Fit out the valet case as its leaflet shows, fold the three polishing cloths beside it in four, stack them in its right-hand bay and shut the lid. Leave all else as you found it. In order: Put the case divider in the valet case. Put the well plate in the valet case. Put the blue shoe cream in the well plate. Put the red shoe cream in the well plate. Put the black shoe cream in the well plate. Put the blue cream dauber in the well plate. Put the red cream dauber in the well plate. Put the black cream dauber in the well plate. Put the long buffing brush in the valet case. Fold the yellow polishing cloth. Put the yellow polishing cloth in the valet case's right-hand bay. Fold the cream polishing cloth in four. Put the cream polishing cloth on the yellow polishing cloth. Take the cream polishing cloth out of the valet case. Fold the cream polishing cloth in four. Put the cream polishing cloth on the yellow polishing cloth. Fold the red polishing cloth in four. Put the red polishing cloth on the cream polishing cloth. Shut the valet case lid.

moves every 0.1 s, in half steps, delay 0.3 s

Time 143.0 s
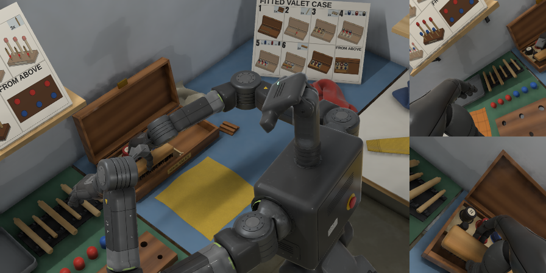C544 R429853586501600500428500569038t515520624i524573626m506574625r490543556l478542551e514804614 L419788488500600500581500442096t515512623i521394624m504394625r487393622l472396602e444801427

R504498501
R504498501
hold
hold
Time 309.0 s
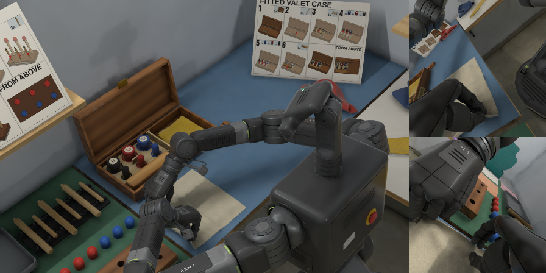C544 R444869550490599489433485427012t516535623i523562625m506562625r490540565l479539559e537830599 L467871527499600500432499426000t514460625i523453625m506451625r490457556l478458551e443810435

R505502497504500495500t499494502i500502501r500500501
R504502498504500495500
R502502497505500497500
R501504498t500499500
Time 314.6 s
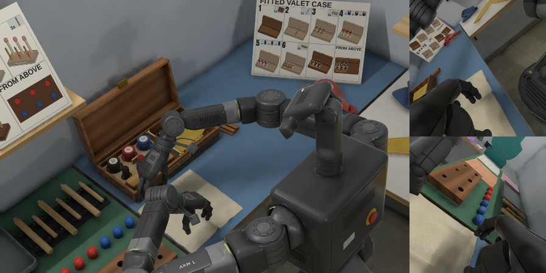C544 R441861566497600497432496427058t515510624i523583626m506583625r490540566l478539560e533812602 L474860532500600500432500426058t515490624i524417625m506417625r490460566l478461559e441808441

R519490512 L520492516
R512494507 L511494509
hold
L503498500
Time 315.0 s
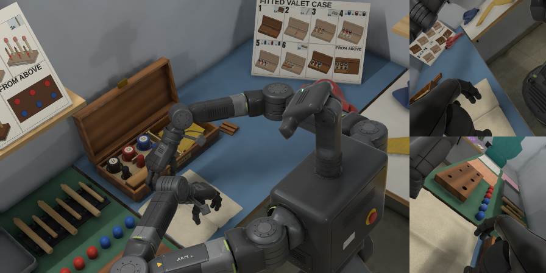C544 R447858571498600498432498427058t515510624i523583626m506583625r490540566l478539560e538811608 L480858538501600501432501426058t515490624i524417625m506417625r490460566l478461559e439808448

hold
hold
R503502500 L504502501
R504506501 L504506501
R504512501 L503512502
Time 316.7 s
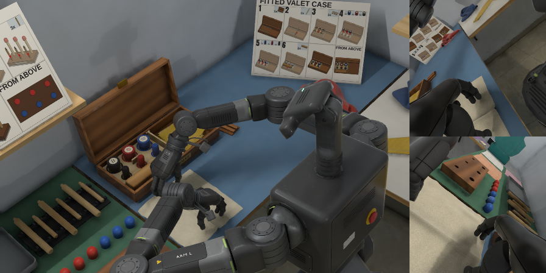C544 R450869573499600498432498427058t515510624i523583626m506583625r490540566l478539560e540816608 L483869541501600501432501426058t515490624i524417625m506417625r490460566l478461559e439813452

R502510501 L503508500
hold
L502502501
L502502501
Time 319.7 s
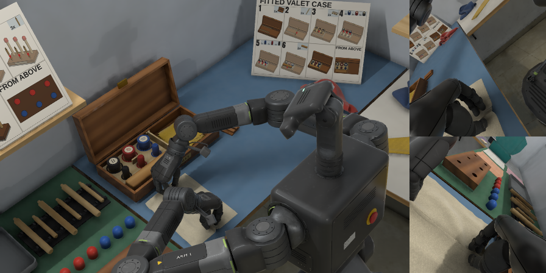C544 R450873573499600499432498427004t515531625i524549625m506552626r490540566l478539560e540819607 L483873541500600501432501426009t515470625i524444625m506448626r490460566l478461559e439815452

R504502501t504533486i494485493m498486492 L501502498t500496499i500503499m500502499
R504494501r500500497l501500497 L501496498t501485495i498505498m499508496r500500499l501500499
R503484500r500500497l501500498 L501484498t503475491i496509496m498512493r500500497l501500497
R503470500r500500497l500500498 L503470500t504469487i496513494m497515491
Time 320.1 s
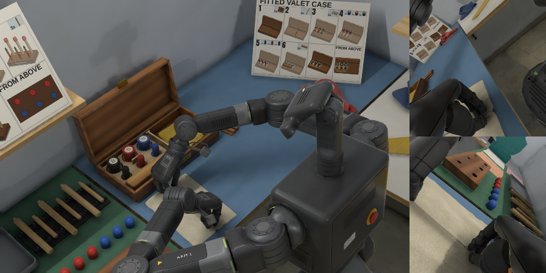C544 R450873573499600498432498427000t515534625i525548625m507549625r490540565l479539559e540819607 L483873541500600502432501426001t515466625i524450625m507451626r490460566l478461559e439815452

R503458500t504533486i494487494r500500497l500500498 L506458499m497515491r500500497l501500497
R506450499r500500497l500500498 L506450499r500500497l501500498
R506446499l500501498e498468506 L504446501i494510496l500500498e496474502
R504446501r500501497l500501498e498466506 L503448502r500500497l500500498e495472503
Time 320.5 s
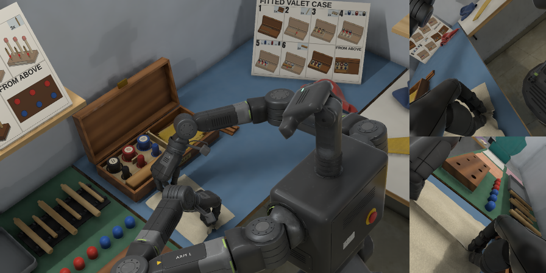C544 R450870573499600498432498427000t514534625i525547625m507549626r490540561l479539555e540818608 L482870541501600502432502426000t515464625i524451625m508452626r490460563l479461557e439814452

R503446500l500501498 L503446502t504469486i493511495l500500498
R504446501501500498500 L505446504r500499497l500499498
R504446501r499501499l500501499 L505446504497500500500i495513494l500499498
R506450502 L506452502i499516493r500499498
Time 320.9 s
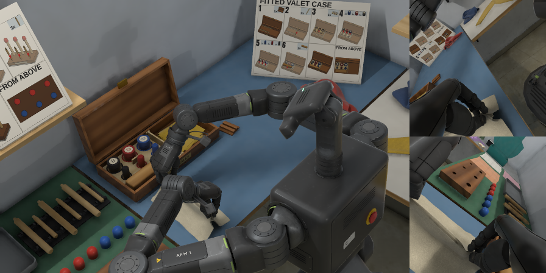C544 R450860573499600499432498427000t514534625i525546624m507549626r490540558l479540553e541811610 L483860541500600502432502426000t515464625i526453625m507452626r490460560l479460554e438809452

R506456502501500498500r500502499 L508458503r500499499l500499499
R504466501 L506466502i494512494r500499499l500499499
R503476500 L503474502499500502500r500499499
R503486500 Lr500499499
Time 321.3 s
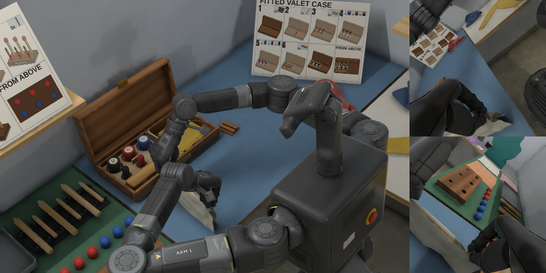C544 R451849573499600499432499427000t514534625i525546624m507549626r490541556l478541551e541806611 L483849542500600501432501426000t515464625i525452625m507452626r490459557l478459552e438804454

L504496501i493511495r499499499
Rm498486492 Lr499499499
L503498500i495513494
Li499516493r500499500
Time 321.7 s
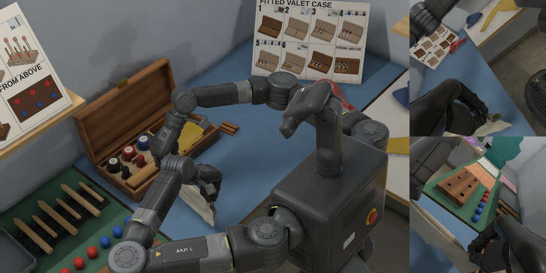C544 R451844573500600500432500427000t514535625i525546624m507549626r490543556l478541551e540803610 L484844542500600500432500426000t515463625i526453625m507452626r490458556l478458551e437802455

hold
hold
Li494512494
hold
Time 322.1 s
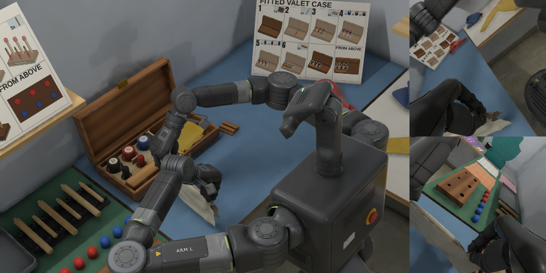C544 R451844573500600500432500427000t514535625i525545624m506548625r490543556l478541551e540803610 L484844542500600500432500426000t515463625i524451625m507452626r490457556l478458551e437802455

hold
hold
Li495513494
hold
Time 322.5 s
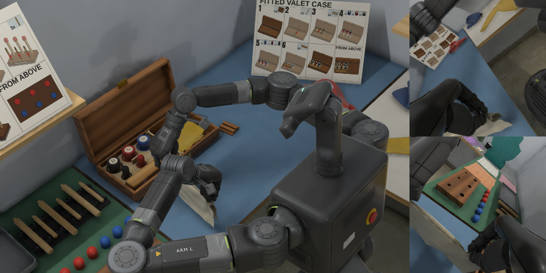C544 R451844573500600500432500427000t514535625i525545624m506548625r490543556l478541551e540803610 L484844542500600500432500426000t515463625i525452625m507452626r490457556l478458551e437802455

hold
Li497515493
Li498516493
Li496515493
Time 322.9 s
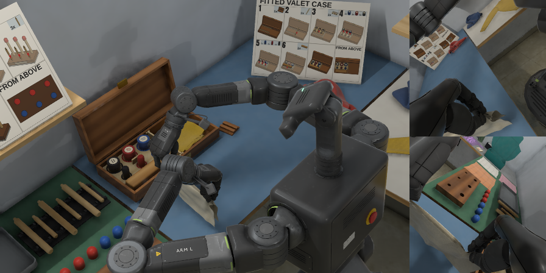C544 R451844573500600500432500427000t514535625i525545624m506548625r490543556l478541551e540803610 L484844542500600500432500426000t515463625i522450625m507452626r490457556l478458551e437802455

hold
hold
R508502506 L508502506i494512495
R513508513 L514508511
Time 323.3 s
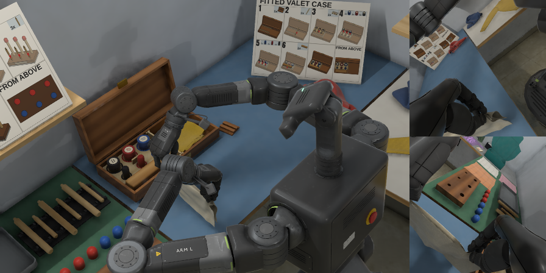C544 R451844573500600500432500427000t514535625i525545624m506548625r490543556l478541551e540803610 L484844542500600500432500426000t515463625i524451625m507452626r490457556l478458551e437802455

R520516520 L521514519
R524520524e522508517 L525518523
R529522528e525508520 L529522528
R532522530e530512521 L532524530e498506544
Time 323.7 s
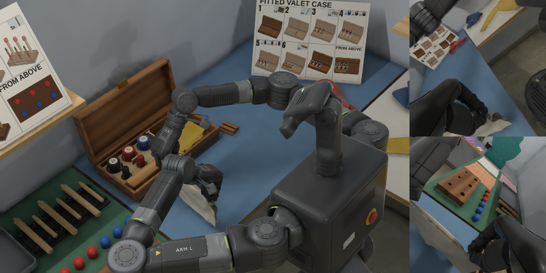C544 R452845574500600500432500427000t514535625i525545624m506548625r490543556l478541551e541804611 L485845543500600500432500426000t515463625i525452625m507452626r490457556l478458551e437803456

R534524534e532516520 L535524533e499506547
R534524534 L534522534e500508548
R532524533 L534524532
R532526530 L534526532
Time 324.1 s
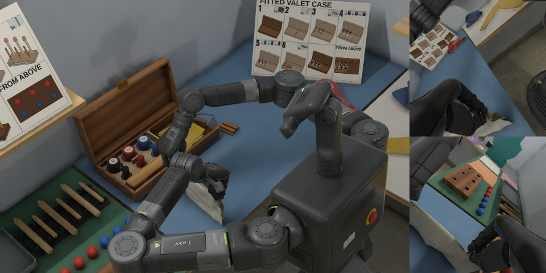C544 R457850580500600500432500427000t514535625i525545624m506548625r490543556l478541551e547806616 L490850549500600500432500426000t515463625i525452625m507452626r490457556l478458551e437804464

R531526529 L532528530
R531530529 L531530529
R529530531 L531530529
R529530531 L529532528
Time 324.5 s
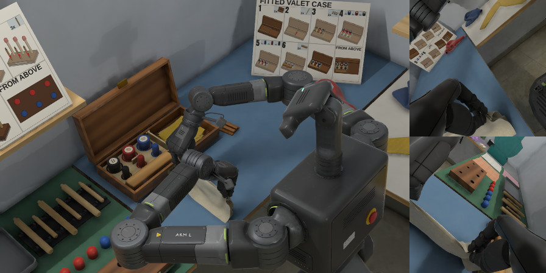C544 R463856587500600500432500427000t514535625i525545624m506548625r490543556l478541551e554810620 L497855556500600500432500426000t515463625i525452625m507452626r490457556l478458551e437807475

R529532528 L529532528
R527530527e524510509 L529530528
R527528527 L527528527
R524522524 L523524523
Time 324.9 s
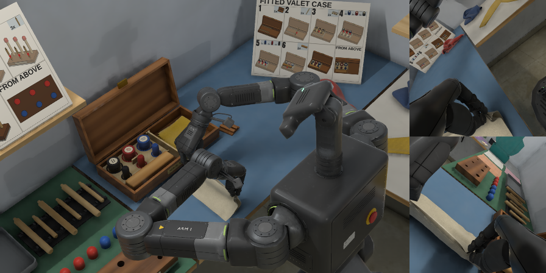C544 R469863594500600500432500427000t514535625i525545624m506548625r490543556l478541551e561814622 L503862562500600500432500426000t515463625i525452625m507452626r490457556l478458551e439811484

R519518518 L519518518
R514512511 L516512512
R508506506 L508504506
hold
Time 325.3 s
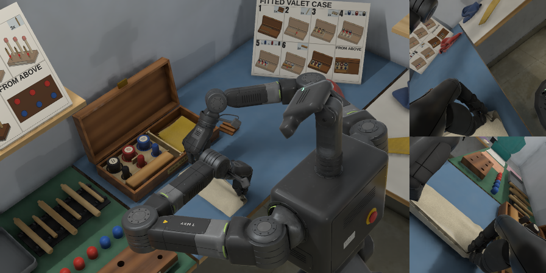C544 R475869599500600500432500427000t514535625i525545624m506548625r490543556l478541551e566816624 L508869568500600500432499426000t515463625i525452625m507452626r490457556l478458551e442815491

hold
hold
hold
hold
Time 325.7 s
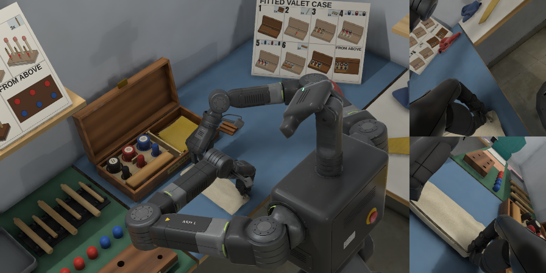C544 R477871601500600500432500427000t514535625i525545624m506548625r490543556l478541551e568817625 L510870570500600500432500426000t515463625i525452625m507452626r490457556l478458551e443816494

R498496499 L500500497
hold
R500498497
R500498497 L501498496
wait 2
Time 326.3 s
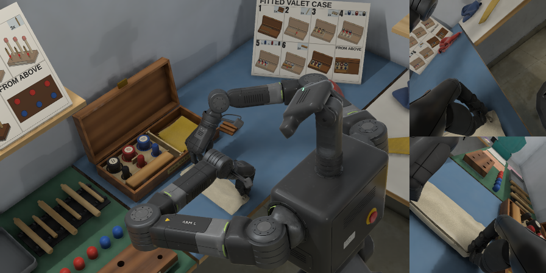C544 R476871601500600500432500427000t514535625i525545624m506548625r490543556l478541551e567817624 L509871570500600500432500426000t515463625i525452625m507452626r490457556l478458551e443817494

L501498498
Rt504526489i496494497m499491494r499500501l500500501 Lt502475489i496508496m498510493r500501501l500500501
Rt502509496i499506501m500505498r500497503 Lt501493496i498495500m500494498r500500503l501502503
Rt502492499i500521502m501518500r500498505l501498504 Lt500509499i499482501m500481499r500502505l501503505
Rt502488500i501523502m501516500r500498508l501498507 Lt499515500i499479500m499483500r500502508l501501504
R501498498t500485501i500520499m501517501 Lt499517501i499483499m499483500l500500503
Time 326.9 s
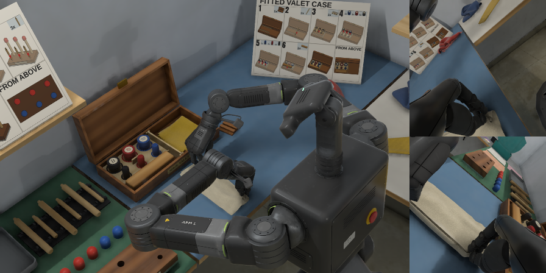C544 R476871601500600500432500427000t514535625i524545624m505548625r490543556l478542551e567817624 L509871570500600500432500426000t515463625i525452625m507452626r490457556l478458551e443817493

Rt500492501i500510499m500508501r500500504 Lt500508501i499492500m499492500r500501505l500500502
Rt500498500i500503499m500504500r500500502l500500502 Li500498500m500497500r500500502l500500502
hold
Ll501500502
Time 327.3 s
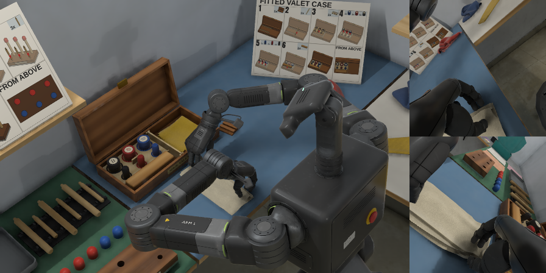C544 R476871601500600500432500427026t515526624i524567626m506566625r490540564l479539558e567817624 L509871570500600500432500426028t515475624i524431625m507433625r490460564l478460556e443817493

hold
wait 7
R505488504 L505486504e501486508
R509476507 L509470507
R515460510 L507452508
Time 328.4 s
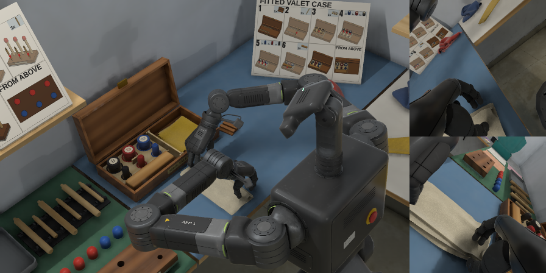C544 R476871601500600500432500427032t515523624i524570625m506570625r490540566l479539560e567817624 L509871570500600500432500426033t515477624i524429625m507430625r490460566l479461559e443817493

R521450506 L499442502
R521442499 L482432491
R521440489500502500500 L465428480
R518452486500510500500e520472510 L454430471500498500500
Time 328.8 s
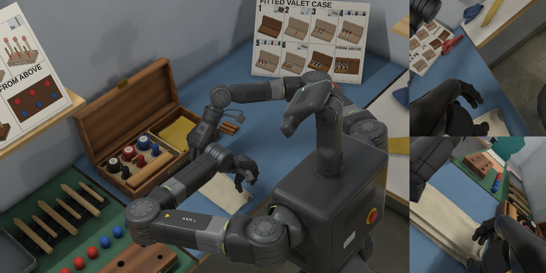C544 R478865603500600500432500427032t515523624i524570625m506570625r490540566l479539560e569815625 L510864572500600500432500426032t515477624i524429625m507430625r490460566l479461559e443813495

R514466486500516500500 L448436469500492500500
R511480486498522499500 L439448465500484500500
R508486486499526502500 L432460464500476500500e485474425
R507492488500528500500 L426468462500472500500e491476424
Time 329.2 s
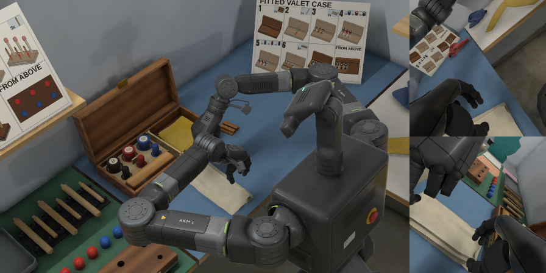C544 R482855601499600500429499430032t515523624i524570625m506570625r490540566l479539560e574810628 L503850567500600500433500426032t515477624i524429625m507430625r490460566l479461559e440806489

R507492488500528500500 L424470461500470500500
R507492488499528502500 L423472462500470500500
R506492487499528502500 L424472463498468499500
R507492488500528500500 L423472462497468500500
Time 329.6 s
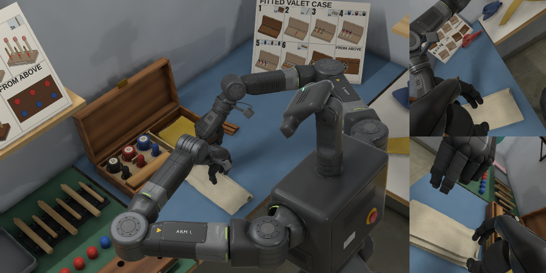C544 R484852599500600499417499444032t515523624i524570625m506570625r490540566l479539560e578807629 L488842560500600501447500415032t515477624i524429625m507430625r490460566l479461559e437800474

R507492488500528500500 L426472462499470502500
R507492488499526502500 L432474464499472502500
R507494491499522502500 L438476469500474500500
R506496492500518500500 L453480476500480500500e508488463
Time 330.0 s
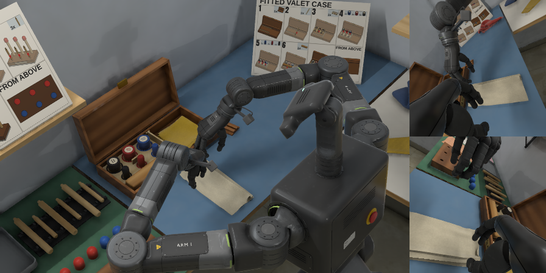C544 R485851596499600499407499462032t515523624i524570625m506570625r490540566l479539560e582805630 L472836552500600500468500405032t515477624i524429625m507430625r490460566l479461559e437798459

R505496494500514500500 L467486484500486500500
L482490491499492502500
hold
hold
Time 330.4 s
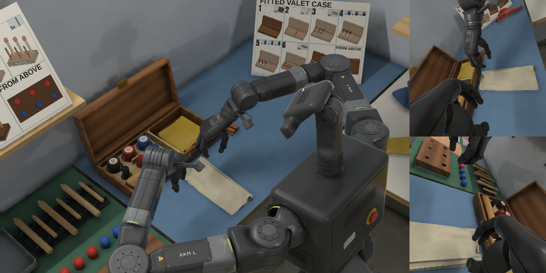C544 R486850594498600499403498477032t515523624i524570625m506570625r490540566l479539560e583804630 L460832546500600500484500401032t515477624i524429625m507430625r490460566l479461559e439797448

hold
hold
hold
R503498500 L504498501
R504498501
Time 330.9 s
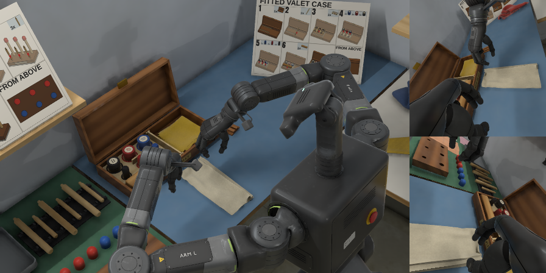C544 R486850594498600499402498479032t515523624i524570625m506570625r490540566l479539560e583804630 L458831545500600500486500401032t515477624i524429625m507430625r490460566l479461559e439796446

hold
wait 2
R501498498500502500500t500494500i500506500m500506500
R501500496500506500500t500488500i500511500m500512500
R502500494502510501500t500488500i500512500m500512500
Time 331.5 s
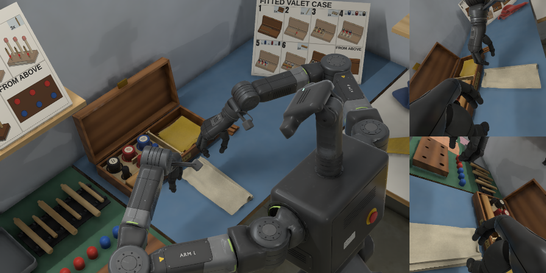C544 R486850594498600499402498479032t515523624i524570625m506570625r490540566l479539560e584804630 L458831546500600500486499401032t515477624i524429625m507430625r490460566l479461559e439796447

R502502494502514501500
R502502494500516500500e497492500
R502504491500516500500
R502502491500516500500
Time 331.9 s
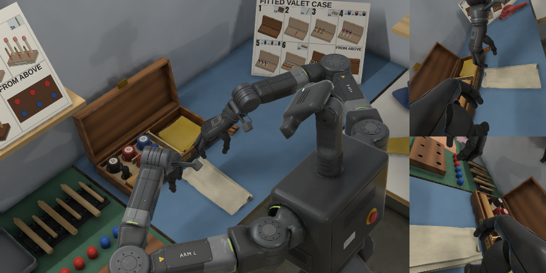C544 R486851594498600499401498484055t515512624i524582625m506582625r490540566l479539560e583804630 L458831546500600500486499401032t515477624i524429625m507430625r490460566l479461559e439796447

R502504491500518500500
R503504492500518500500
R503504492500518500500
R502502491500518500500
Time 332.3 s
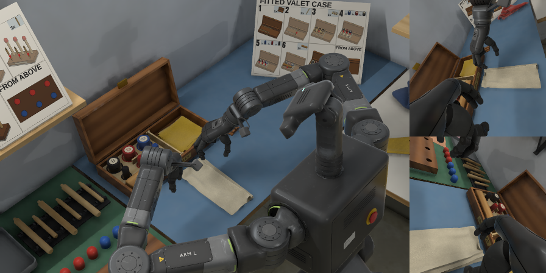C544 R486852592498600499400498496058t515510624i524584625m506583625r490540566l479539560e582803630 L458831546500600500486499401032t515477624i524429625m507430625r490460566l479461559e439796447

R502502491500518500500
R502502491501516498500
R502504491501516498500
R502504491500518500500
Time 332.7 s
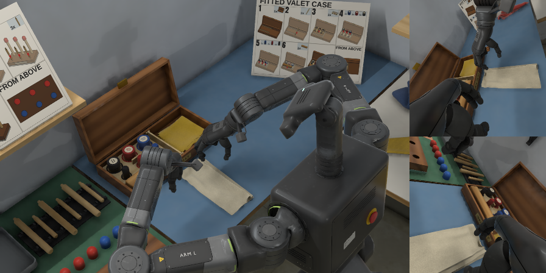C544 R486853591498600499400498509058t515510624i524584625m506583625r490540566l479539560e580804630 L458831546500600500486500401032t515477624i524429625m507430625r490460566l479461559e439796447

R503504492500518500500
R503502492502518501500
R502502491502518501500
R502504491500518500500
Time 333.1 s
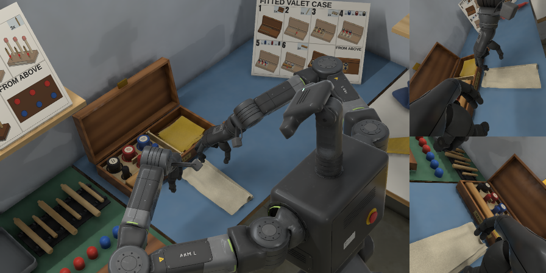C544 R486854589498600500402498522058t515510624i524584625m506583625r490540566l479539560e578805629 L458831546500600500486500401032t515477624i524429625m507430625r490460566l479461559e439796447

R501504493500518500500e482498496
R502502494500516500500
R502502491500516500500
R503504492500518500500
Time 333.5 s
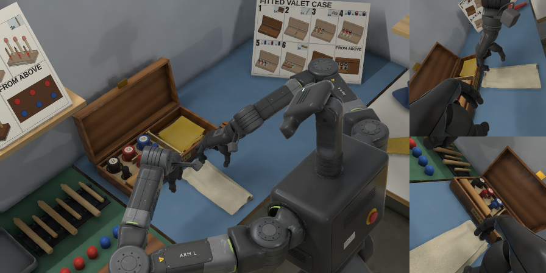C544 R487855588498600500406498534058t515510624i524584625m506583625r490540566l479539560e574806628 L458831546500600500486500401032t515477624i524429625m507430625r490460566l479461559e439796447

R503504492502518501500
R502504491500518500500
R502504491500516500500
R502502491500516500500
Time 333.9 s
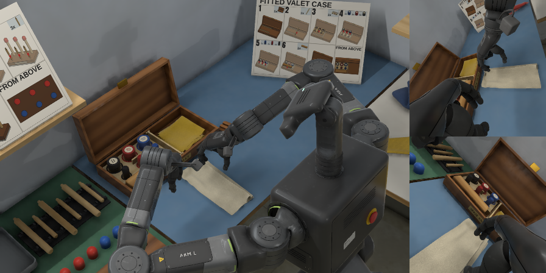C544 R486856586498600501411498546058t515510624i524584625m506583625r490540566l479539560e571806627 L458831546500600500486500401032t515477624i524429625m507430625r490460566l479461559e439796447

R503504492500518500500
R503510490500518500500 L503498500
R503518490500518500500
R503526490500516500500
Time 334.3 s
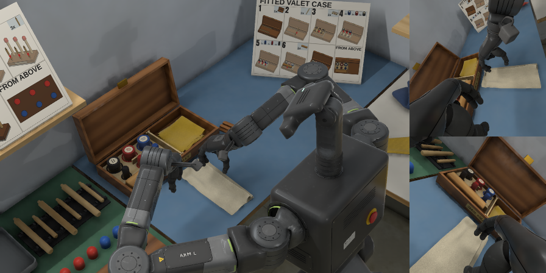C544 R486857584498600501417498556058t515510624i524584625m506583625r490540566l479539560e566807626 L458831546500600500486500401032t515477624i524429625m507430625r490460566l479461559e439796447

R503532490500516500500e477518487
R503536490501516498500e477518487
R502536491500514500500e481520488
R502536494
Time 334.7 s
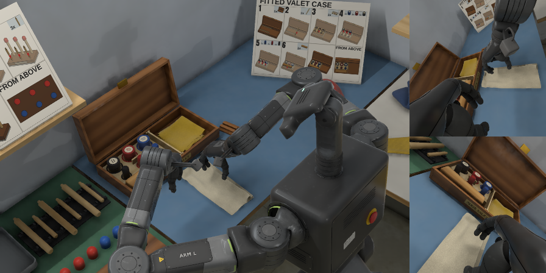C544 R487862582498600501425498566058t515510624i524584625m506583625r490540566l479539560e562811623 L458831546500600500486500401032t515477624i524429625m507430625r490460566l479461559e439796447

R504534498500502500500
R503526500
R503520500
hold
